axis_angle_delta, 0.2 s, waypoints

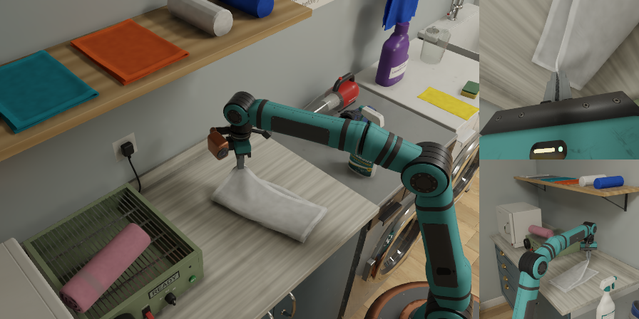R 767 293 108, 0 1 -100, -84 54 1, 3. Camera -61 1075 1151, 54 -51 -67, -69 -73 0

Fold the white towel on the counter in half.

position: 2.9 -2.8 -5.0; rotation: -0.45 0.25 -0.86 0.8; gripper: 0.0
